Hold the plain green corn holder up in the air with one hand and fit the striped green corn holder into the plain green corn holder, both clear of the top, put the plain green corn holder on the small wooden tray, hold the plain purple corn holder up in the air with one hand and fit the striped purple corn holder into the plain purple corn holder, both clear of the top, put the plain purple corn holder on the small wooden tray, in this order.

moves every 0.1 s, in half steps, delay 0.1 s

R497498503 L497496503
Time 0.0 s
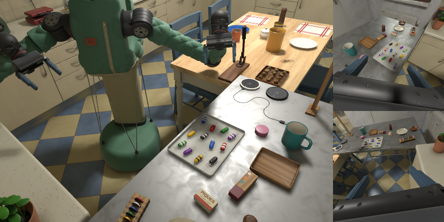C540 R375621442572558461454499411110e237659498 L552626470491554416403516521110e569689600

R497492503 L497490503
R499478501e503484497 L497478503e503478497
R499462501e503466497 L499462501e501460499
R497450503e503458497 L497450503e503450497
R497450503e504458496 L499448504e506450494
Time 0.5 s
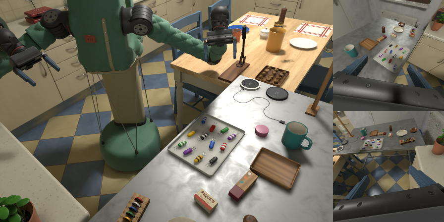C540 R375615442572558462454499411110e237654498 L552620470491554416403516521110e569685600

R497452503e504460496 L499450501e506452494
R499462501e501464501 L499462501e500458500
R499478501e500478503 L497478503e497474503
hold
hold
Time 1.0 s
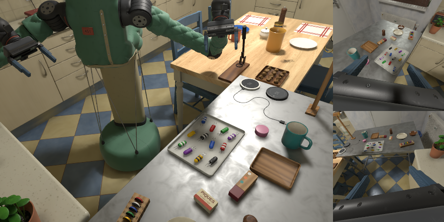C540 R375606442572558462454499411110e237644498 L552611470491554416403516521110e569674600

hold
hold
R499498504500500500460 L499496504500500500460
R499498504499498504460 L499498504501504499460
R501500504498494510460 L500502500506510497460
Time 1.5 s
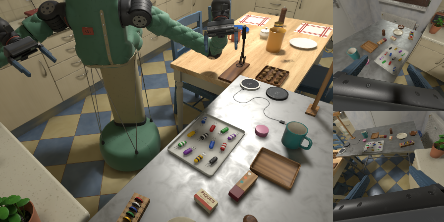C540 R375606442572558462454499411110e237644498 L552611470491554416403516521110e568674600

R511504500497488517460 L506514489511518497500
R524510496498484524460 L512532475514524497500
R547516491498480527462 L522552459517528497500
R565522486500478528500 L527566451516528496500
R578526482500478525500 L530572448514526497460
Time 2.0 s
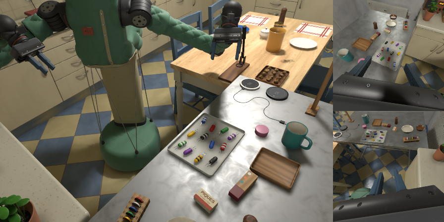C540 R384610440564571470468489406028e245639487 L556621463476564427411514543080e573669598

R584528480501480521500 L527570448513524499460
R585530475501482518500 L525570448510522499477e524464476
R584530474500484514500 L522572451509522497500
R585532475503484511500 L520576452510522499500
R585532475504486510500 L517576452508522500500
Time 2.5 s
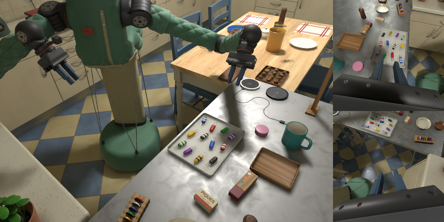C540 R408619433554582482489486402028e269636466 L563643447461572443423509564028e578660592

R585532473503486509500 L515578452508524500500
R587534471501486507500 L509582455508524500500
R587536471503486506500 L500576463508524500500
R587536471503486506500 L492566474508522500500
R582534470503486503500 L489544486506514500500
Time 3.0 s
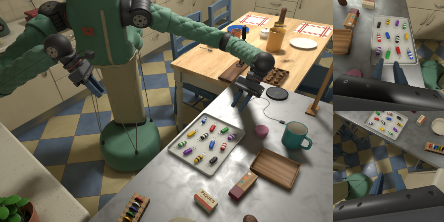C540 R430629426549587492502489401028e292636454 L567664435450576458438503579028e584652581

R584536471504486501500 L490526493
R581536471504486501500 L493508499500502500500
R582536470503486500500
R581540468504486499500 L497496503
R582544467504486499500
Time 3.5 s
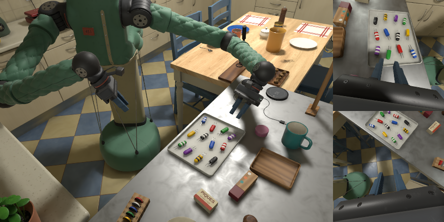C540 R457641416547588503518494402028e315637449 L565671433447577464444500583028e585649578

R582546467504484496500e598520497
R580544470506484494500e596522501
R577546470506482494500e596518504
R578550471506480492500
R575552474507480487500
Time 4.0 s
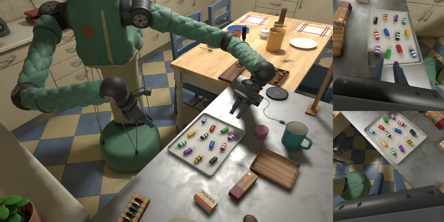C540 R480655407548586517534500406028e339641448 L565671433447577464444500583028e585649578

R572556477507478485500
R557550484507478482500
R542542495507480482500
R523530500503490489500
R513520504500496494500
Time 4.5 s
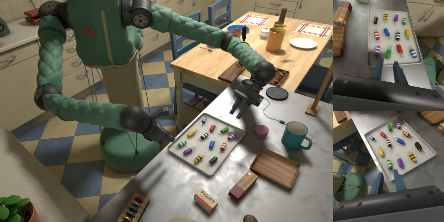C540 R496669403554577534552500415028e360647452 L565671433447577464444500583028e585649578

R503508503
hold
R499496501
hold
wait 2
R497494503 L496494504
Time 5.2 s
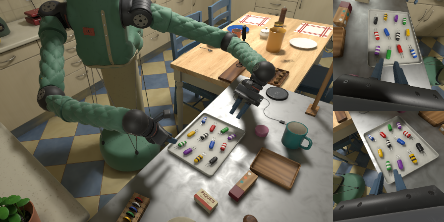C540 R498671403555577534553500415028e362649453 L565671433447577464444500583028e585649578

R494492503 L494492506
L496492504
hold
hold
R500498503 L496498501
